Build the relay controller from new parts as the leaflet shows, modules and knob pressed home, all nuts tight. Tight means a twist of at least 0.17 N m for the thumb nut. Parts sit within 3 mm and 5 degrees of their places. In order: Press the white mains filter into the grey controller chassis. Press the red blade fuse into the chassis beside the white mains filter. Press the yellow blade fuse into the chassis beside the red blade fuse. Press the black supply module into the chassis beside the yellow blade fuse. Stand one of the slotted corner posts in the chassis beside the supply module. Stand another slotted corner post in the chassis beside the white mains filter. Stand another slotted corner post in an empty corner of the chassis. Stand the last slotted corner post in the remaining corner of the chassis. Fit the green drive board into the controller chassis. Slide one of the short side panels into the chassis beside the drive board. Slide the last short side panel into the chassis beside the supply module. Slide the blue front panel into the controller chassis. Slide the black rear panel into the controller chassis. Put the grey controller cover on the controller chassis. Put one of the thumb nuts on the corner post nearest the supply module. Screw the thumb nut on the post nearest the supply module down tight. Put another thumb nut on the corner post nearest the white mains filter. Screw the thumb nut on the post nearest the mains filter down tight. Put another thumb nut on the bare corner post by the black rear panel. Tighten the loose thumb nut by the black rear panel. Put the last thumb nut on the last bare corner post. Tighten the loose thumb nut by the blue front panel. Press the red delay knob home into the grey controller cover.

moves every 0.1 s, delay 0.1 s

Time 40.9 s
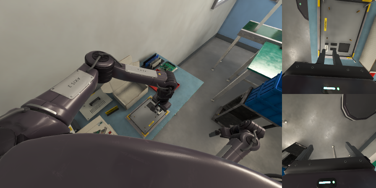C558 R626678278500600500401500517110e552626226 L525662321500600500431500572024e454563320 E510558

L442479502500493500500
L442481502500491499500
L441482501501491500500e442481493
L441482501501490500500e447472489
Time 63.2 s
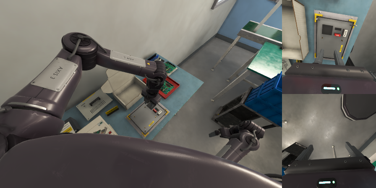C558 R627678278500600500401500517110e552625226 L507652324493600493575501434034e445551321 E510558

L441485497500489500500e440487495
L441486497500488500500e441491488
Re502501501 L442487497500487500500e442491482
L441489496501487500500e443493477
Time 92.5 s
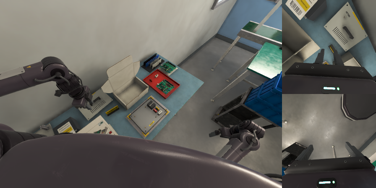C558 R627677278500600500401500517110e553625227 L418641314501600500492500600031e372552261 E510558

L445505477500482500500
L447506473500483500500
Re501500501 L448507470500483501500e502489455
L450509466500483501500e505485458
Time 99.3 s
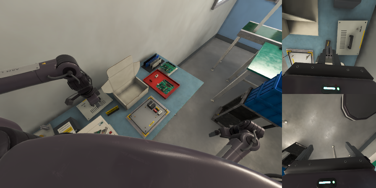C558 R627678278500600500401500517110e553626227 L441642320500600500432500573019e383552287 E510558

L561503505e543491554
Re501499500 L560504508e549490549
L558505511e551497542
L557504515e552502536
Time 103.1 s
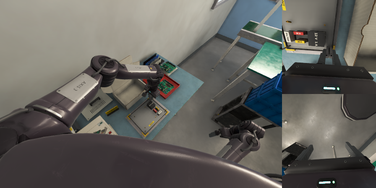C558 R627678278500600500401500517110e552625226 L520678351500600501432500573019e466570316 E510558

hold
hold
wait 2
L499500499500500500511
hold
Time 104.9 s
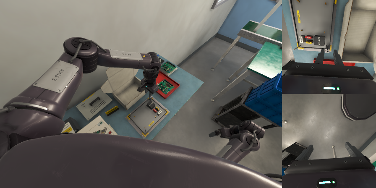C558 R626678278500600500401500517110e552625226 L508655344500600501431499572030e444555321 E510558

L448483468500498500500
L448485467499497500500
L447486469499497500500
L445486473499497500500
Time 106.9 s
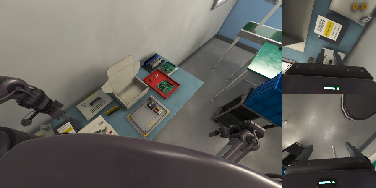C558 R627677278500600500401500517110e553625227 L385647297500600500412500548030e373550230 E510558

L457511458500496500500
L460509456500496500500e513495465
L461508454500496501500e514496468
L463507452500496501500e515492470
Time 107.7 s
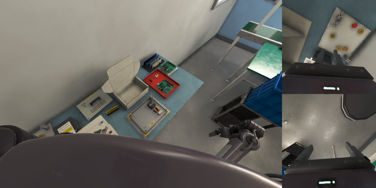C558 R627677279500600500401500517110e554626227 L351654256501600500408501538030e384541206 E510558

L471515457500499501500e499491504
L480523470e496505505
L489528483e494515506
L496523493
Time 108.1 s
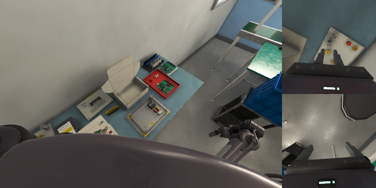C558 R627677279500600500401500517110e554626228 L341664242500600500407500537030e383541208 E510558

L499515498
L501506499
hold
hold
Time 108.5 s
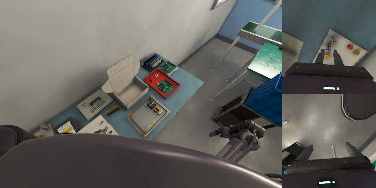C558 R627677279500600500401500517110e554625227 L341668242500600500407500537030e382544209 E510558

hold
hold
hold
L502500500
L503500501
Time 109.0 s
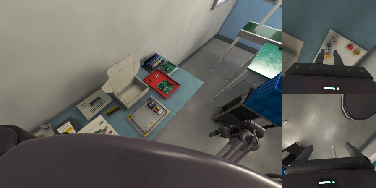C558 R627677279500600500401500517110e554625227 L341668242500600500407500537030e382544209 E510558

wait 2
L501499499
hold
L501501499
L501505499
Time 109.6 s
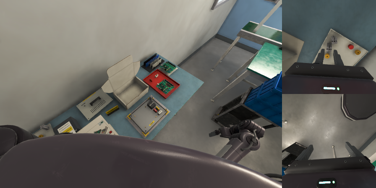C558 R627677279500600500401500517110e554625227 L341668242500600500407500537030e382544209 E510558

L500512500500499500500
L500520500
L501522499
L501517499
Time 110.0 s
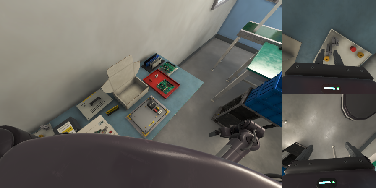C558 R627677279500600500401500517110e554625227 L341676242500600500407500537030e380549212 E510558

L501510499
hold
L501500500
L501499499500500500470
hold
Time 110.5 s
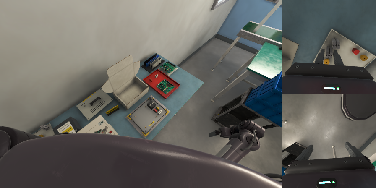C558 R627677279500600500401500517110e554625227 L341679242500600500407500537030e379551213 E510558

hold
hold
hold
hold
hold
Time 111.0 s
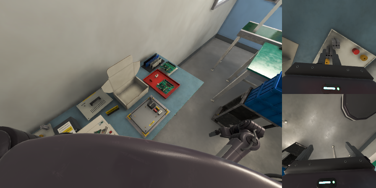C558 R627677279500600500401500517110e554625227 L341679242500600500407500537019e379551213 E510558

hold
L501498499
L501495499
L500491499
L501486501
L504474503
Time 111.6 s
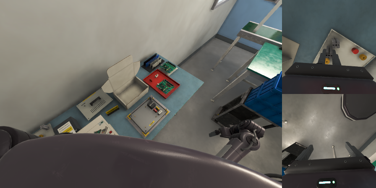C558 R627677279500600500401500517110e554625227 L341676242500600500407500537019e380549212 E510558

L507464508
L517463521e507481491
L527468536e504488496
L533476545500501500500e498495505
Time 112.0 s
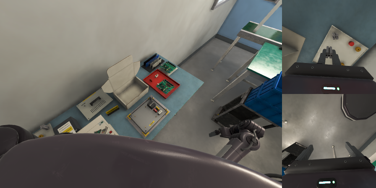C558 R627677279500600500401500517110e554626228 L347662249500600500407500536019e383541209 E510558

L535483549500502500500e494500510
L536485550501503499500e491503516
L537485549500503499500e489505520
L538485547500503500500e488507524
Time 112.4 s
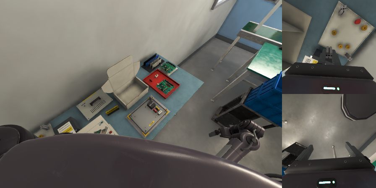C558 R627677279500600500401500517110e554626227 L362654271500600500408500540019e379541215 E510558

L540485545500504500500e488509526
L543486543500504500500e488510529
L545486542501504500500
L547487540501504500500
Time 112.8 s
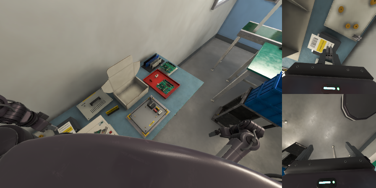C558 R627677278500600500401500517110e554625227 L380648291500600500411500545019e374545228 E510558

L549488537500504499500
L552489533500504499500
L554490529500504500500
L557492525500504500500
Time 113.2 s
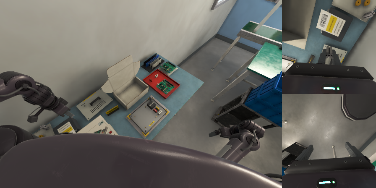C558 R627677278500600500401500517110e553625227 L402643307500600500413500550019e371549248 E510558

L559494522500504500500
L560496519500505500500
L561497516500505499500
L561499513501504499500e524505558
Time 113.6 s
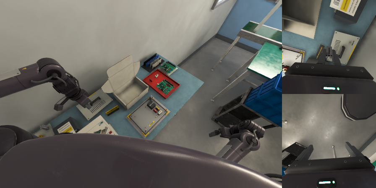C558 R627677278500600500401500517110e553625227 L428641317500600500417500556019e376553274 E510558

L562501510501504500500e532501560
L563501508500504500500e538496559
L563503505500504499500e545488556
Re501500500 L562504503500505499500e552483551
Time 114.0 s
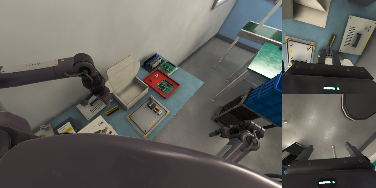C558 R627677278500600500401500517110e553625227 L455642322500600500421500561019e392551299 E510558

L562504502500505500500e557489545
L562504501500504500500e558499537
Re501502501 L563503501501504499500e559503530
L563503500501504499500e561505523
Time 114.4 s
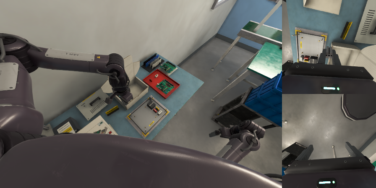C558 R627677278500600500401500517110e552625226 L482644323500600500425500566019e418548316 E510558

L562503500500504499500e560506518
L562503499500503499500e561507512
L562502499500503500500e562507505
L562502499500503500500e565498500
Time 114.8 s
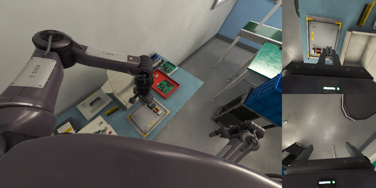C558 R627678278500600500401500517110e552625226 L510646323500600500428500570019e445552321 E510558

L561503499501503499500e563494494
Re502502501 L558506500501502499500e560502488
L553510500
L537520500
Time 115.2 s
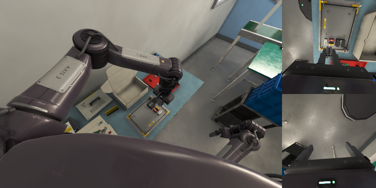C558 R627677278500600500401500517110e552625226 L537648324500600500431500572019e471552317 E510558

L520527499
L508523500
L500515500
L498507499
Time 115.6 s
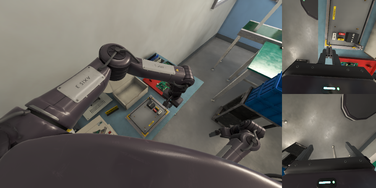C558 R626677278500600500401500517110e551625226 L546658324500600500431500572019e479558313 E510558

L498502499
hold
hold
hold
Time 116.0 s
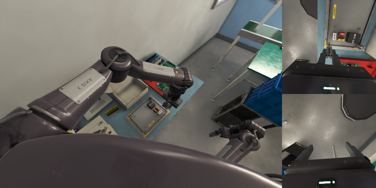C558 R626677278500600500401500517110e552625226 L546660324501600500431500572019e479559313 E510558

hold
L497499499
L496499498
hold
hold
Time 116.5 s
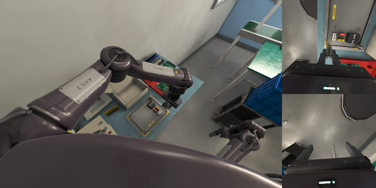C558 R626677278500600500401500517110e552625226 L545660324501600500431500572019e478559313 E510558

hold
L499502500
L499504500500501500500
L499506499
L499507499
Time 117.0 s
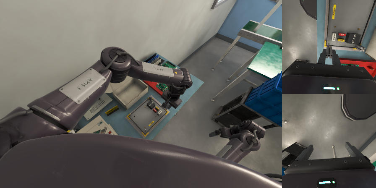C558 R626677278500600500401500517110e552625226 L545661324500600500431500573019e479560313 E510558

L499510499
L499514499
L499520499
L499525499
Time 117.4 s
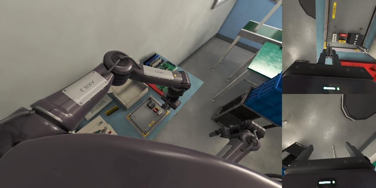C558 R627677278500600500401500517110e552625226 L545667324500600500431500573019e480564311 E510558

L499522499
L499516499
L499511499
L498507499
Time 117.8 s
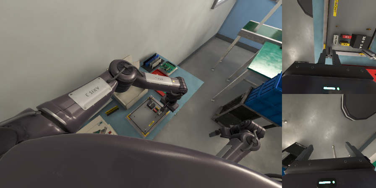C558 R626677278500600500401500517110e552625226 L545676324500600500432500573019e482570309 E510558

L498504500
hold
hold
L499500499
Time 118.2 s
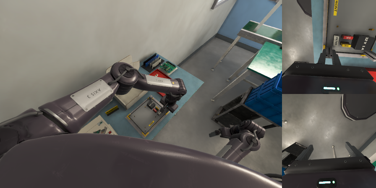C558 R627677278500600500401500517110e552625227 L545678324500600500431500573019e483570308 E510558

L499499499500500500511
hold
hold
hold
hold
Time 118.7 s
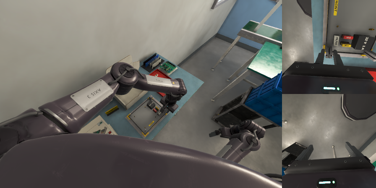C558 R626677278500600500401500517110e552625226 L545678324500600500432500573030e483570308 E510558

L498495500
L499490500
L499482499
L498474498
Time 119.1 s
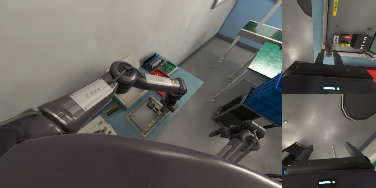C558 R626677278500600500401500517110e552625226 L545675324500600500432500573030e482568310 E510558

L494462499
L488453499e481470514
L474454499
L458463499500499500500
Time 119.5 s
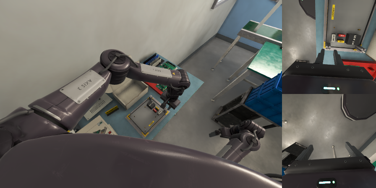C558 R626678278500600500401500517110e552625226 L542658324500600500432500573030e471557316 E510558

L445476499500498500500
L439486498500497500500e444488512
L436492498499496500500e441490506
L436494498499496501500e441493501
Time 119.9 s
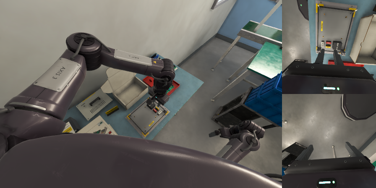C558 R627677278500600500401500517110e552625226 L518648323501600501429500570030e446550321 E510558

L436494498500496501500e440492495
L437493498500496500500
L437493497500496500500
L436494497500496501500
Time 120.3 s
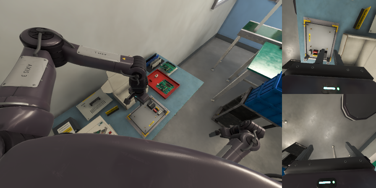C558 R627678278500600500401500517110e552625226 L490645323501600501425500566030e418548316 E510558

L436494497499495501500e446494472
L437494496499495500500e446493465
L437494496500495500500
L437494495500494501500
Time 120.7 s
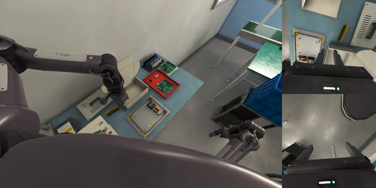C558 R627678278500600500401500517110e553625226 L463643322501600500420500560030e394546300 E510558

L437495492500494501500
L438496490500495500500
L438499487500495500500
L439500484500494501500
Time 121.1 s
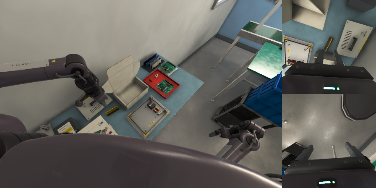C558 R627678278500600500401500517110e553625227 L435641319501600500416501554030e376550274 E510558

L440502481500494501500
L442504479500494501500
L444505475500494500500
L445506472500495500500e499496449
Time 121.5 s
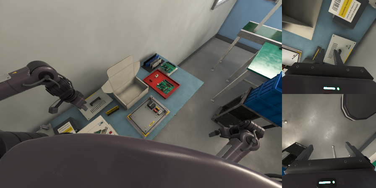C558 R627678278500600500401500517110e553625227 L409643310501600500411500546030e371554247 E510558

L446508468500495501500e502484455
L448509465500495501500e506485458
L452510462500495501500
L455510458500495501500
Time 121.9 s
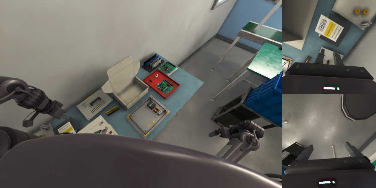C558 R627678278500600500401500517110e553625227 L385647296500600500408500539030e374549227 E510558

L457508455500495500500
L459506454500495500500e514493466
L460503453500495501500e515494469
L461500451500496501500e516492471
